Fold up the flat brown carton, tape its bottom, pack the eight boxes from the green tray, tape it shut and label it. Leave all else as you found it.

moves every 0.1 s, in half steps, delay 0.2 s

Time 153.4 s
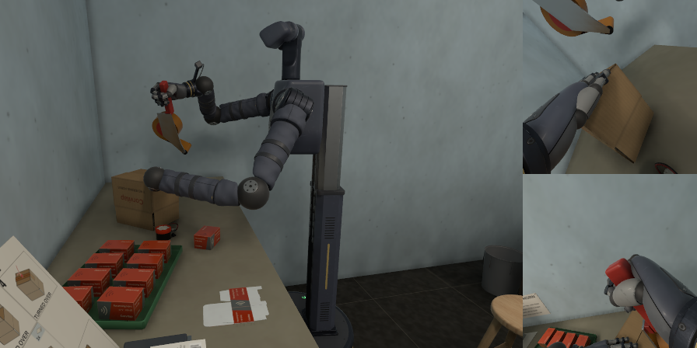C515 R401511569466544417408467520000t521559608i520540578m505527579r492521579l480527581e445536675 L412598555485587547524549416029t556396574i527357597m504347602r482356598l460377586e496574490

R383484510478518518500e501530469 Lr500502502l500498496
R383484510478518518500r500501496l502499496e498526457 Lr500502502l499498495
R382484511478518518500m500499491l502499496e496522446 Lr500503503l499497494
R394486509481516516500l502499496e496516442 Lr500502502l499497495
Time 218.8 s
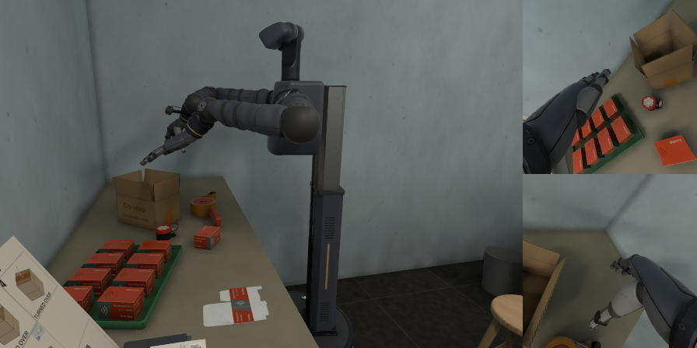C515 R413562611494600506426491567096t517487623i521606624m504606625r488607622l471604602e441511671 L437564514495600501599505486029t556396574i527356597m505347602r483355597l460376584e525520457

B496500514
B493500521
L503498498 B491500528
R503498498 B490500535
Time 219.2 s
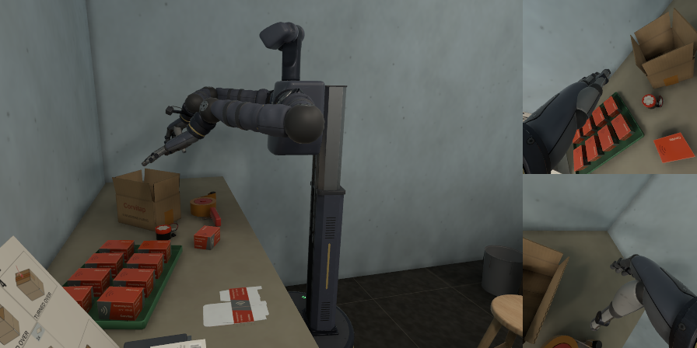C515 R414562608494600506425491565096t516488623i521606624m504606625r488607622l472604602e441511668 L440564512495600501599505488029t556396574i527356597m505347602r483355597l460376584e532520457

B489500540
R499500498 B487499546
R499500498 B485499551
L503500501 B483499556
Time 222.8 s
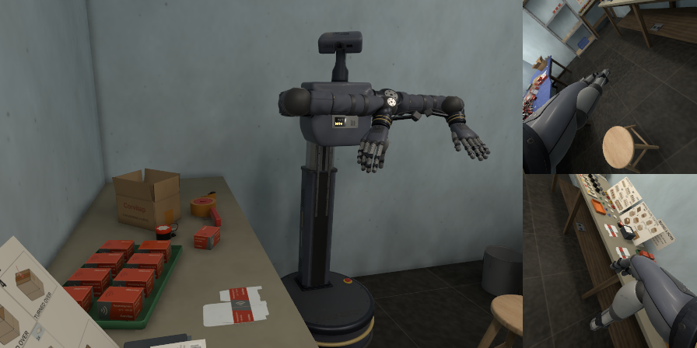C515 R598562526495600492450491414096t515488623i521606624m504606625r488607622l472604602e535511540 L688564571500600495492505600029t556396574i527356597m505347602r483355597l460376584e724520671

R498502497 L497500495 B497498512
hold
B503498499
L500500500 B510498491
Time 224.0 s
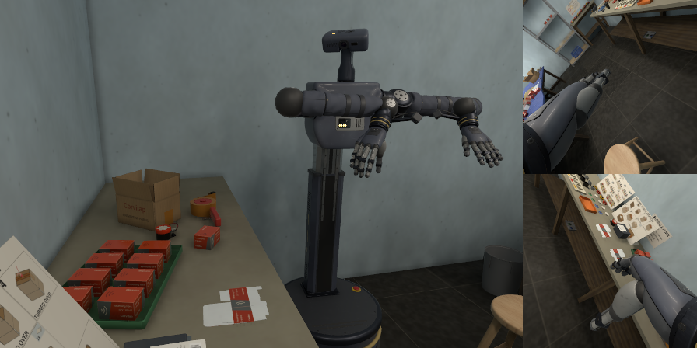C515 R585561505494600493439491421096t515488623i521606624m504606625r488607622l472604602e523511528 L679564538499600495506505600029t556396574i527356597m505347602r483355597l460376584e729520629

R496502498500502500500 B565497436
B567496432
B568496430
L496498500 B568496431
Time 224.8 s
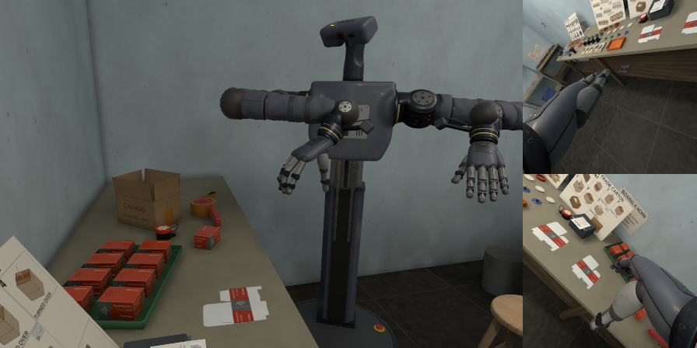C515 R528562460492600496412491454096t515488623i521606624m504606625r488607622l472604602e481512507 L627564451497600496547505588029t556396574i527356597m505347602r483355597l460376584e710521514

B552498444
B546498451
L503498505 B540499457
B533499465
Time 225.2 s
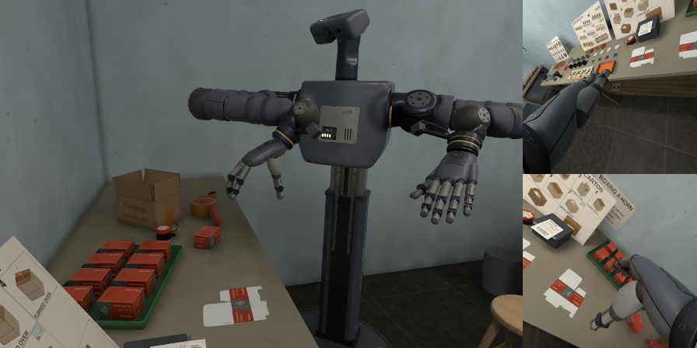C515 R493562448491600498404491474096t515488623i521606624m504606625r488607622l472604602e456512504 L588564418497600497564505577029t556396574i527356597m505347602r483355597l460376584e681521458

B525499473
B516500482
R505496501500498500500 L505498504 B508500492
R506496503
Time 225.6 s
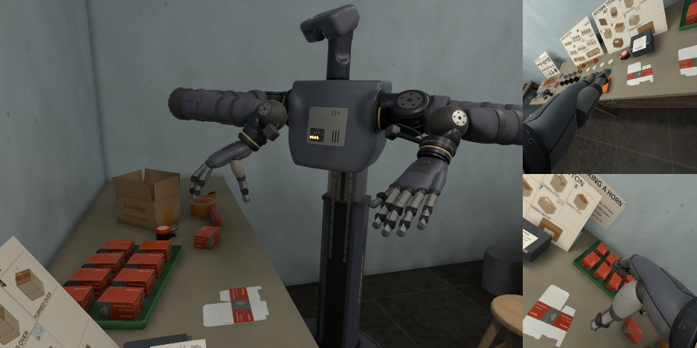C515 R476562445491600499402491483096t515488623i521606624m504606625r488607622l472604602e446512504 L568564405496600497572505570029t556396574i527356597m505347602r483355597l460376584e667521440

hold
hold
hold
hold
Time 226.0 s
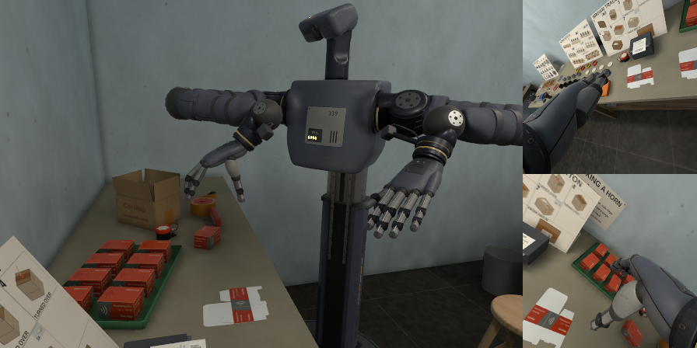C515 R476561445491600499402491483096t515488623i521606624m504606625r488607622l472604602e446512504 L568564405496600497572505569029t556396574i527356597m505347602r483355597l460376584e666520439

L500500500
hold
hold
hold
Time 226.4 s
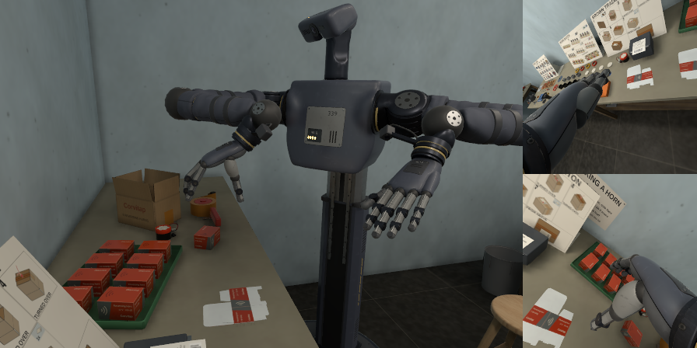C515 R475562445491600499402491483096t515488623i521606624m504606625r488607622l472604602e446512504 L567564405496600497572505569029t556396574i527356597m505347602r483355597l460376584e666520439

hold
hold
hold
hold
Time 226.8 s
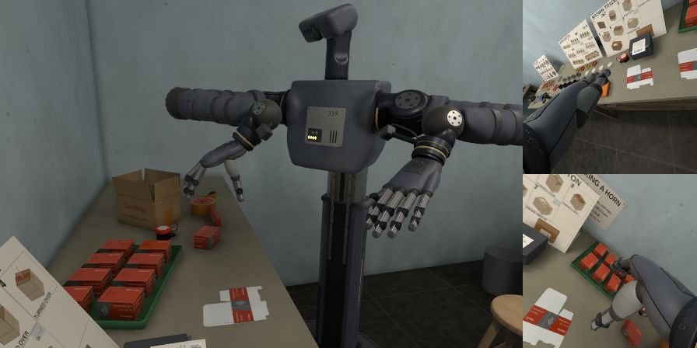C515 R475562445491600499402491483096t515488623i521606624m504606625r488607622l472604602e446512504 L567564405496600497572505569029t556396574i527356597m505347602r483355597l460376584e666520439

hold
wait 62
R454526485501506497500t500502501i500498501m500497500r500498500l500498501e490480515
R408550470500512496500e486458524
R388558466499516494500i500498501m500498500e489470520
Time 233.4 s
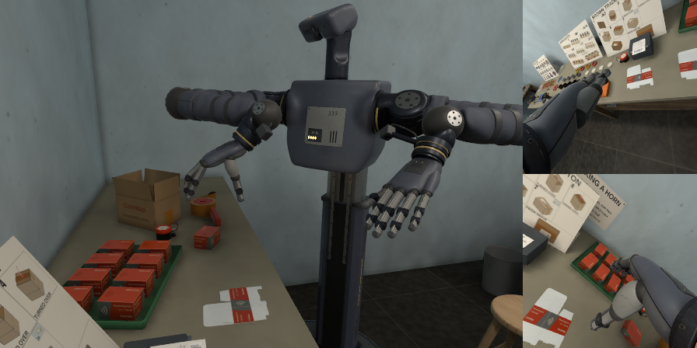C515 R476562445491600499402491483096t515488623i521606624m504606625r488607622l472604602e446512504 L567564405496600497572505569029t556396574i527356597m505347602r483355597l460376584e666520439

R388558466499516494500
R392562466500514496500l501500500
R396568468500512496500
R401578470498512497500
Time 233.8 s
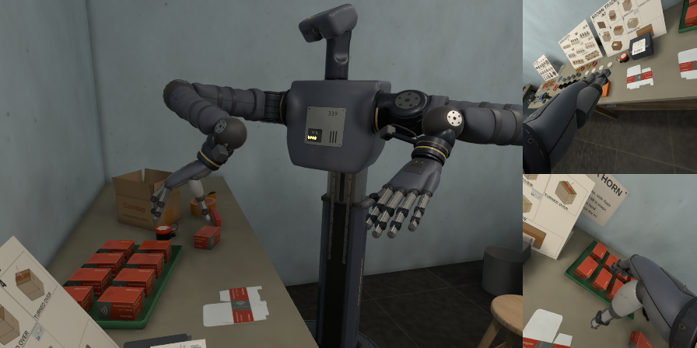C515 R451575437496600500400496495096t515490624i521604625m504604625r488605622l472602603e443510508 L567564405496600497572505569029t556396574i527356597m505347602r483355597l460376584e666520439

R407584471498512497500
R411590471499510498500
R420586475499508498500
R452554486
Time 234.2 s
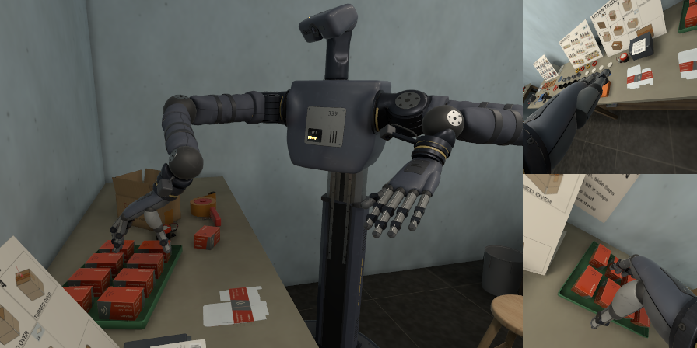C515 R430593431500600500400500504096t515490624i521604625m504604625r488605622l473602603e445523505 L567564405496600496572505569029t556396574i527356597m505347602r483355597l460376584e666520439

R484518496498502501500
hold
hold
hold
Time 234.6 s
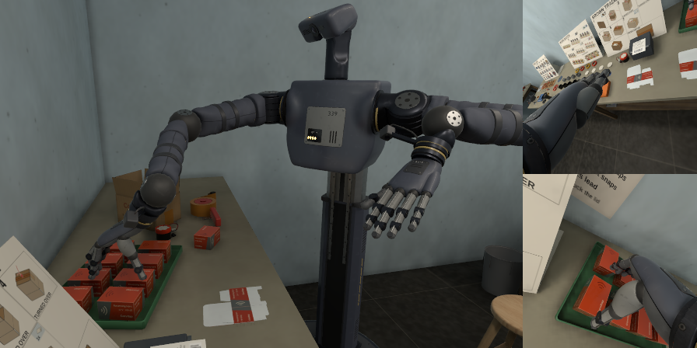C515 R422602428501600500400501507096t515490624i521604625m504604625r488605622l473602603e448528503 L567564405496600497572505569029t556396574i527356597m505347602r483355597l460376584e666520439

hold
R497502499
R497502499
hold
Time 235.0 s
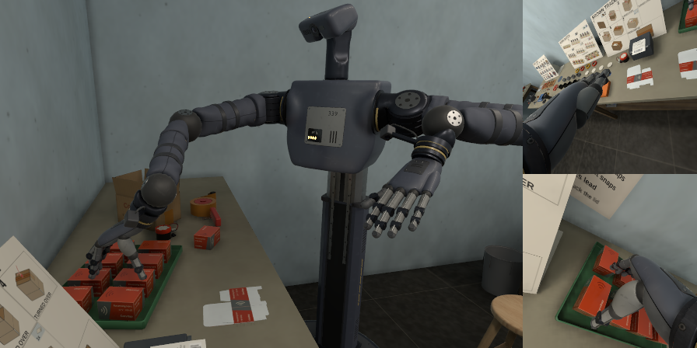C515 R422602428500600500400500507096t515490624i521604625m504604625r488605622l473602603e448528503 L567564405496600497572505569029t556396574i527356597m505347602r483355597l460376584e666520439

hold
R503528501
R504554502
R504558502
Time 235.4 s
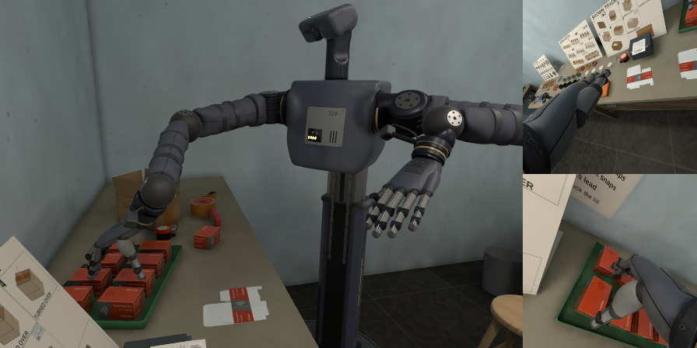C515 R421603428500600500400500507096t515490624i521604625m504604625r488605622l473602603e448529503 L567564405496600497572505569029t556396574i527356597m505347602r483355597l460376584e666520439

R503548501498500501500
R501540502e512518493
R500532500
R500518500
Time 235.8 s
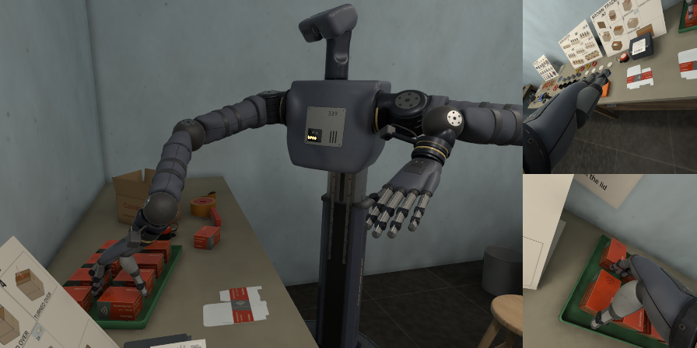C515 R422615428500600500400500507096t515490624i521604625m504604625r488605622l473602603e451536501 L567564405496600497572505569029t556396574i527356597m505347602r483355597l460376584e666520439

hold
hold
hold
hold
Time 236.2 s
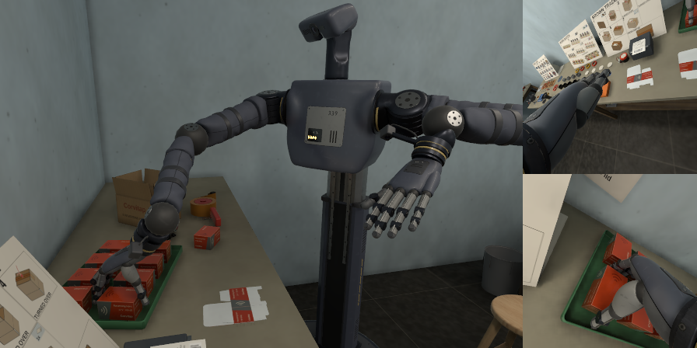C515 R422619428500600500400500507096t515490624i521604625m504604625r488605622l473602603e452537501 L567564405496600497572505569029t556396574i527356597m505347602r483355597l460376584e666520439

R500498500
R501498502
R501498502
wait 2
Rt500506500i500496500m500495500r500496500l500499501
Rt500514500i500489500m500487500r500488500l500493504
R498502501501502502500t499510501i500490501m500493501r500493500l500495503
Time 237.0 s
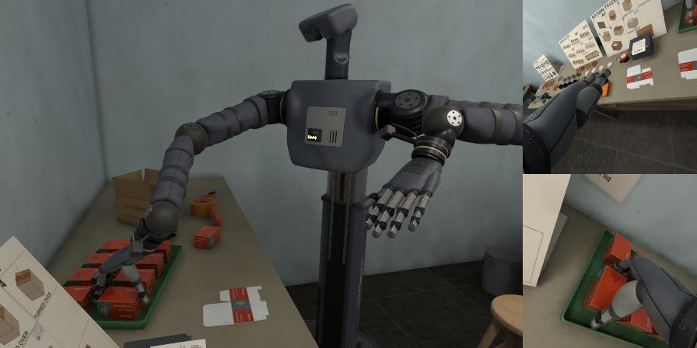C515 R422618428500600500400500507096t515490624i521603625m504604625r488605622l473602603e452537501 L567564405496600497572505569029t556396574i527356597m505347602r483355597l460376584e666520439

Rt500506501i500497500m500499500r500493500l500494503
R500502500t500512502i500496501m500499500
R500496500t501521501i500492501m500496500r500497500
R500472500
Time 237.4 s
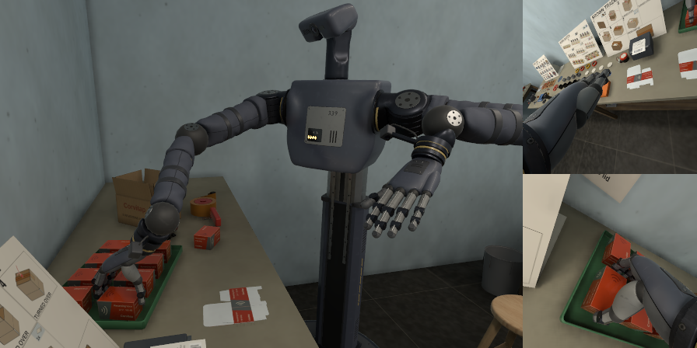C515 R422618428499600500400499508082t515499625i521595626m504596625r488595622l472595607e452537500 L567564405496600497572505569029t556396574i527356597m505347602r483355597l460376584e666520439

R499442503t500520500i500489501m500494500l500498501
R495426519500502500500r500496500
R491424540e453446546
R486430571499506498500e441446569
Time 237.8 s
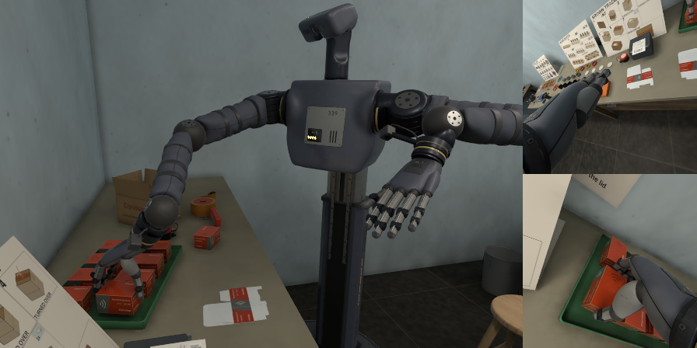C515 R422610429499600500400499508078t516502625i521595626m504595625r488595621l472593608e448531504 L567564405496600497572505569029t556396574i527356597m505347602r483355597l460376584e666520439

R480438600501510497500e438450592
R475448619502510499500e442456606
R474454626502512499500e451464610
R475462631502512499500e460476618
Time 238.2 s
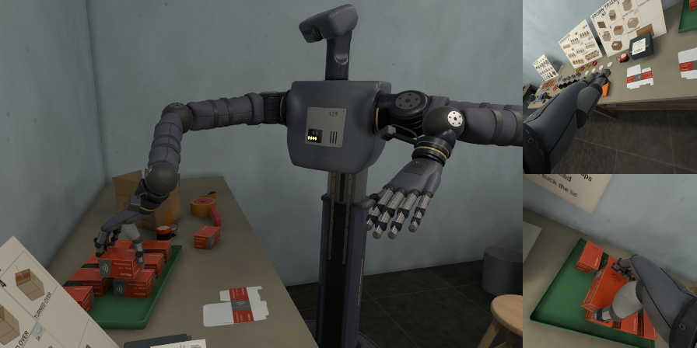C515 R418595446500600500401500514078t516502625i521595626m504595625r487595621l472593608e435519523 L567564405496600497572505569029t556396574i527356597m505347602r483355597l460376584e666520439

R474464629502512499500e471476621 Le500498500
R474468629502514499500e482484620
R475472631502514499500e492486625
R473470632502514499500
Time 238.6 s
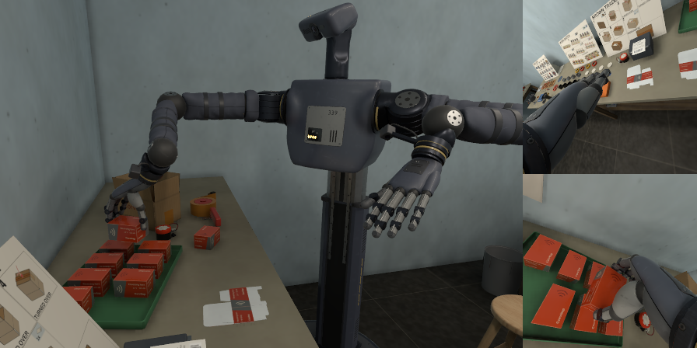C515 R413587471499600500402499521078t516502625i521595626m504595625r487595621l472593608e429515542 L567564405496600497572505569029t556396574i527356597m505347602r483355597l460376584e666520439

R475466631502514499500
R474460629500514500500
R475458628500512500500
R474456626502510499500
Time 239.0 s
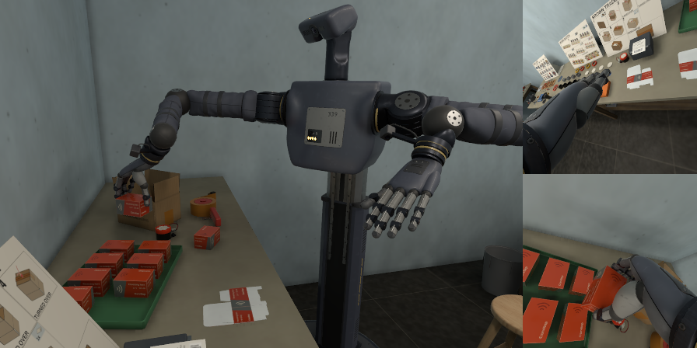C515 R407579503500600500405500533078t516502625i521595626m504595625r487595621l472593608e431514578 L567564405496600497572505569029t556396574i527356597m505347602r483355597l460376584e666521439

R474458626502510499500
R475466628502512499500
R475478628500512500500
R475490631500510500500t498519500r501495501
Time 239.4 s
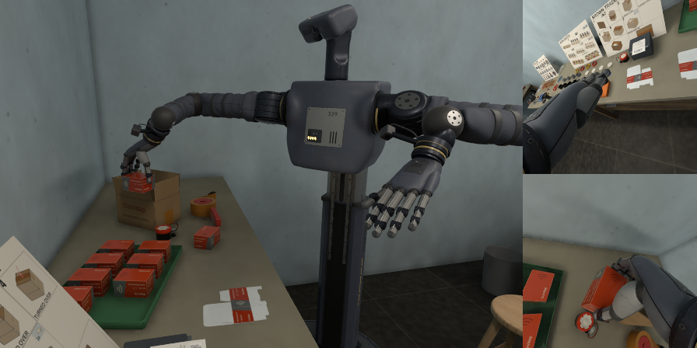C515 R401570532500600500408500540078t516502625i521595626m504595625r487595621l472593608e443519604 L567564405496600497572505569029t556396574i527356597m505347602r483355597l460376584e666521439

R473498632503510501500e578530577
R473502632503510501500e577530564
R475504624500510500500r500496500e572526553
R484502576
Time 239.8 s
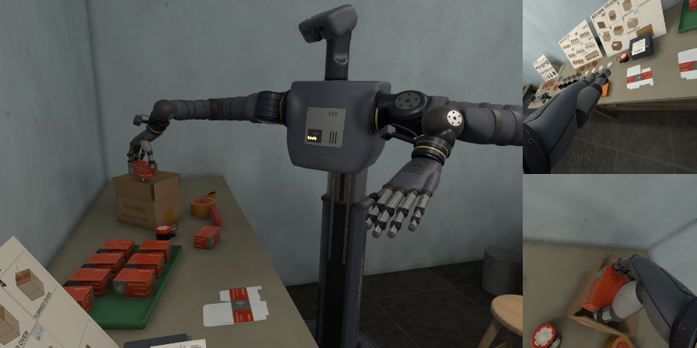C515 R395568561500600500412500547078t515502625i521595626m504595625r488595622l472593608e460526621 L567564405496600497572505569029t556396574i527356597m505347602r483355597l460376584e666520439

R495500524
hold
hold
hold
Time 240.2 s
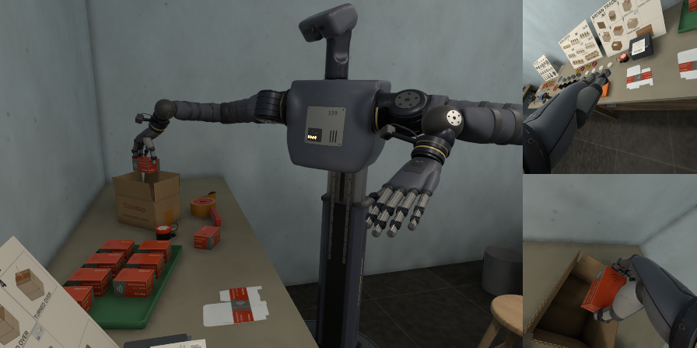C515 R393569574500600500414500550078t515502625i521595626m504595625r488595621l472593608e466527624 L567564405496600497572505569029t556396574i527356597m505347602r483355597l460376584e666520439

hold
R496528498500498500500
R489556493500494500500t500518500
R483564487
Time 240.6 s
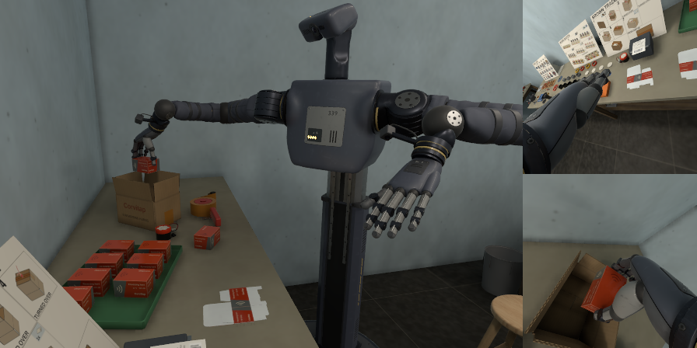C515 R392569574500600500414500550078t515502625i521595626m504595625r488595621l472593608e465527624 L567564405496600497572505569029t556396574i527356597m505347602r483355597l460376584e666520439

R480560482500496500500
R474554476
R472552472e462496471
R477552476e465496472
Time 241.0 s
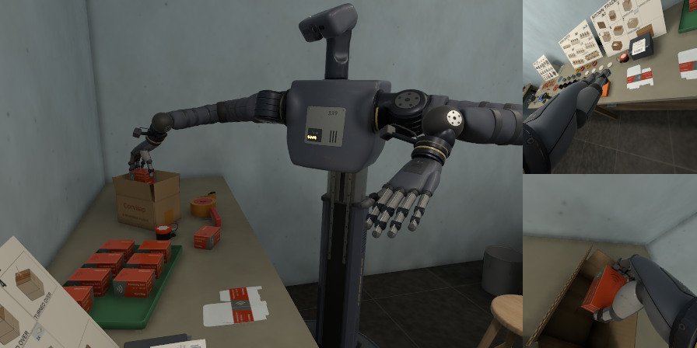C515 R388583571500600500412500547078t515502625i521594626m504595625r488595621l472593608e460525621 L567564405496600497572505569029t556396574i527356597m505347602r483355597l460376584e666520439

R484552484e472494477
R493554492e480496482
R499554498
R501550502
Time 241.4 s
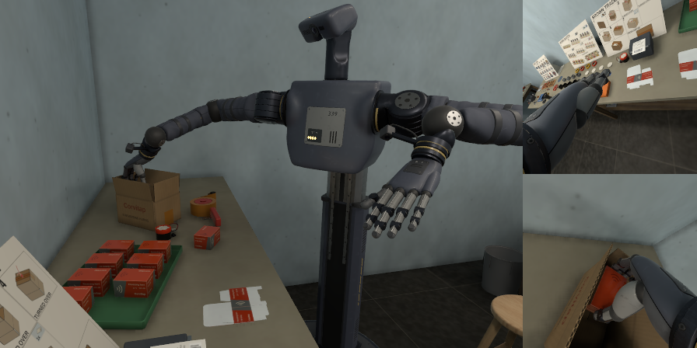C515 R384595566500600500412500547078t515501625i521594626m504595625r488595621l472593608e454524616 L567564405496600497572505569029t556396574i527356597m505347602r483355597l460376584e666520439

R501546502e481484483
R500538500e480480482
R500534500e483488482
R500532500e483490482
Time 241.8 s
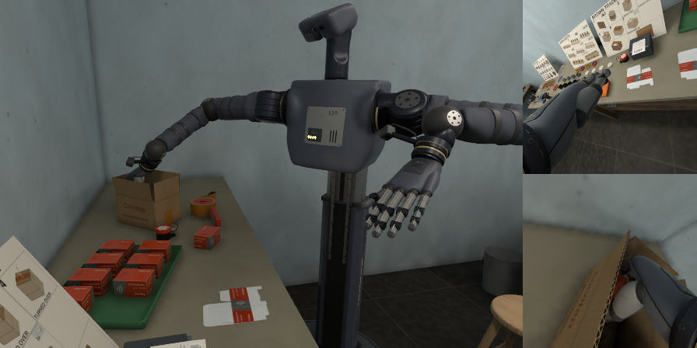C515 R384606566500600500412500547078t515501625i521594626m504595625r488595621l472593608e449521612 L567564405496600497572505569029t556396574i527356597m505347602r483355597l460376584e666520439

R500532500e481490479
R502532499
R500530500t501518500i499490501
R500518500
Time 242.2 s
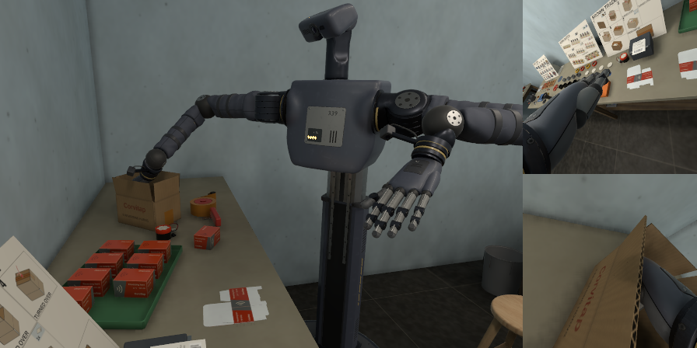C515 R384614566500600500412500547078t515501625i521594626m504595625r488595621l472593608e445519607 L567564405496600496572505569029t556396574i527356597m505347602r483355597l460376584e666520439

hold
hold
Rt500514500i500492501m500496500
R500500500t500505500i500497500m500499500r500499500
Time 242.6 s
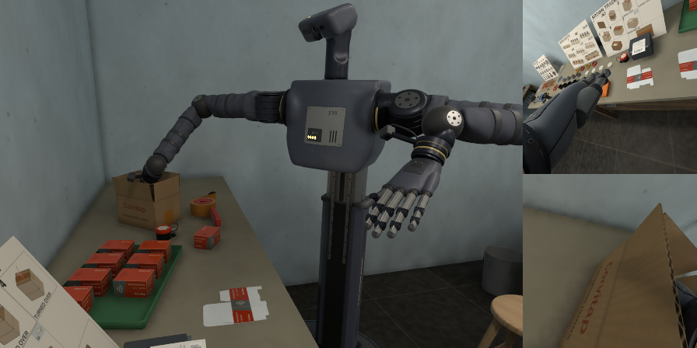C515 R384617566500600500412500547078t516501625i520594626m504595625r488595621l472593608e444520606 L567564405496600497572505569029t556396574i527356597m505347602r483355597l460376584e666520439

Rt500499500i500501500m500501500r500501500l500501500
Rt500498500i500502500m500502500r500503500l500502499
Rt500498500i500503500m500504500r500504500l500503499
Rt500497500i500504500m500504500r500504500l500505498
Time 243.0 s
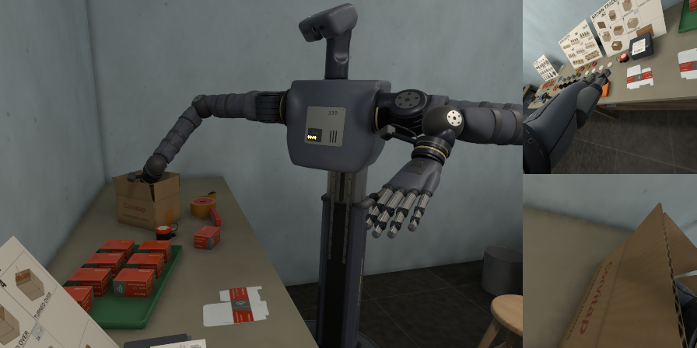C515 R384617566500600500412500547083t516499625i520596625m503596625r487596621l473592608e444520606 L567564405496600497572505569029t556396574i527356597m505347602r483355597l460376584e666520439

Rt500498501i500502500
Rt500498500i500501500r500502500l500506497
R500498500501500502500t499499500
R502492499505500509500
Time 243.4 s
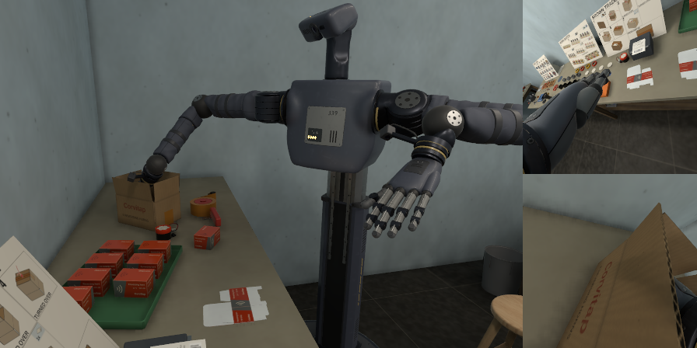C515 R384617566500600500412500547090t516495625i520599625m503600625r487600621l473598606e444520606 L567564405496600497572505569029t556396574i527356597m505347602r483355597l460376584e666520439

R503484498506500515500
R505480497508500518500t500499500l499502499
R503480498510500517500
R502488499506500510500
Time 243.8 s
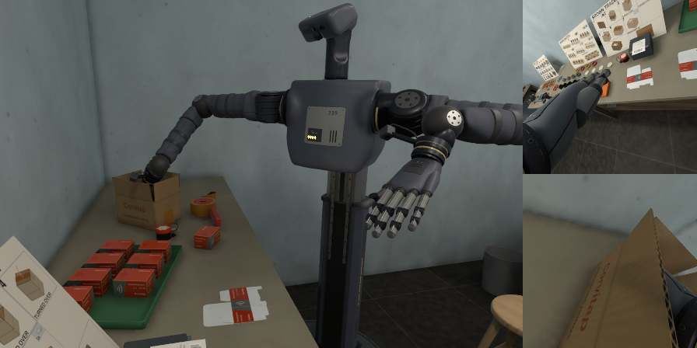C515 R384615566492600504412491547090t515494625i520600625m503600625r487601621l473599605e445520606 L567564405496600497572505569029t556396574i527356597m505347602r483355597l460376584e666520439

hold
hold
hold
hold
R502502499
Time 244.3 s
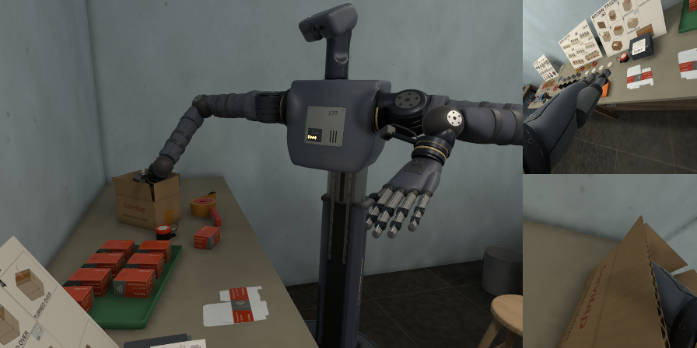C515 R384613566486599508413484546091t515494625i520600625m503600625r487601621l472599605e445519606 L567564405496600497572505569029t556396574i527356597m505347602r483355597l460376584e666520439

Ri501501500
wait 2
R497502502t500507500i500491500m501492500r500491500l500492503
R493500504t500510500i500488500m501488500r500488500l500490504
R491500505t500509499i500489500m500488500r500488500l500495502
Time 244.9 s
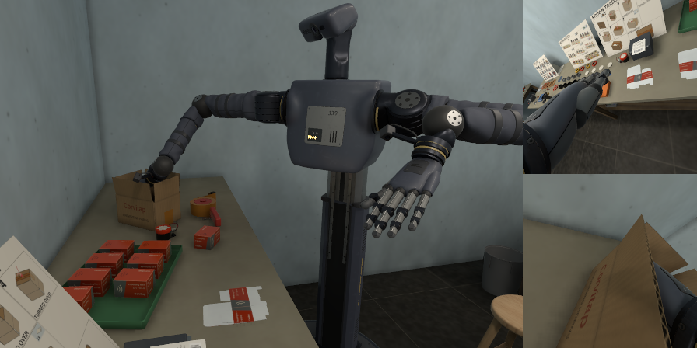C515 R384613566486599507413484546088t515495625i521598626m504598625r487598622l472597606e444519606 L567564405496600497572505569029t556396574i527356597m505347602r483355597l460376584e666520439

R491500505t500507499i500496500m500495500r500495500l500499500
R491500505t500503500i500497500m500497500r500498500
R491498505t500502500r500499500
R491498505t500507500i500495500m500497500
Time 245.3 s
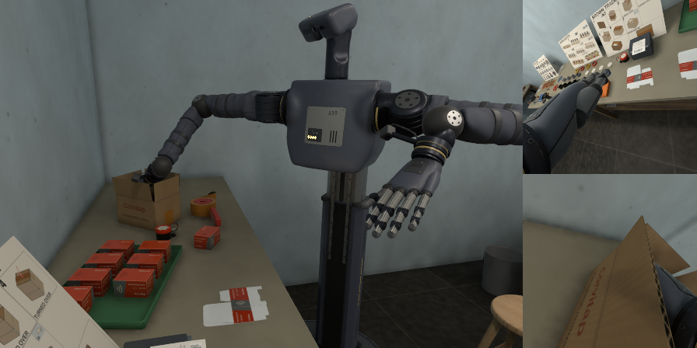C515 R382613567486599507413484546067t515506624i521587626m504587625r487588622l473586610e444519606 L567564405496600497572505569029t556396574i527356597m505347602r483355597l460376584e666520439

R491500505t500513500i500493500m500496500
Rt499500500i500501500m500501500l499501500
Rm500502500
Rl499502499
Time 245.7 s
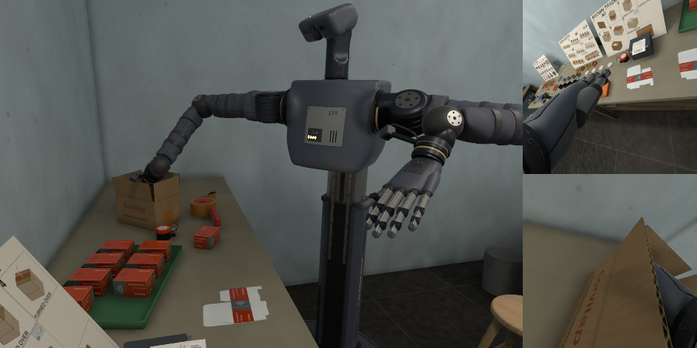C515 R380613568486599507413484546055t515513625i521582626m504584625r487587622l473585610e444519606 L567564405496600497572505569029t556396574i527356597m505347602r483355597l460376584e666520439

Rl499504499
R500498500t500495500i500504500m500504500r500504500l500506498
R503488498t500487500i500512500m500512500r500512500l499513495
R507474496t501483499i500517499m500517500r500514500l500514494
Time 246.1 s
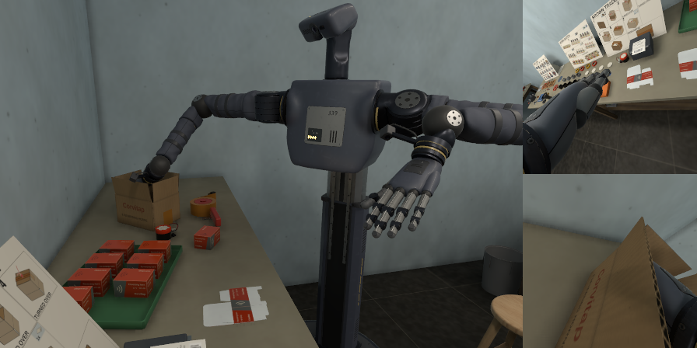C515 R380613568486599508413484546066t514507625i521587626m504587625r487588622l472589609e444519606 L567564405496600497572505569029t556396574i527356597m505347602r483355597l460376584e666520439

R517462493499500498500i500512499
R522452490497500495500r500507500
R517440490494500490500t500499500
R511428496490500483500r500502500
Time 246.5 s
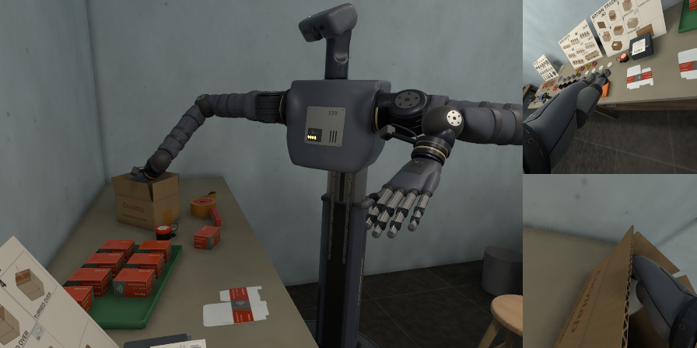C515 R383607567487599507413485546096t515490624i521603625m504603626r487601622l472602604e447519609 L567564405496600497572505569029t556396574i527356597m505347602r483355597l460376584e666520439

R510418508492500482500
R513412522495500487500
R520412535496500493500
R523416531
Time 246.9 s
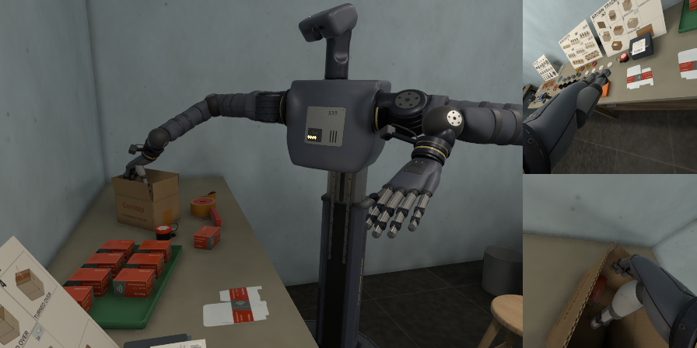C515 R387587568499600501412499547096t515490624i521604625m504604625r487604622l472602603e457519619 L567564405496600497572505569029t556396574i527356597m505347602r483355597l460376584e666520439

R518438467507498496500
R512462393512496493500
R507476354514496492500
R506478348516496491500
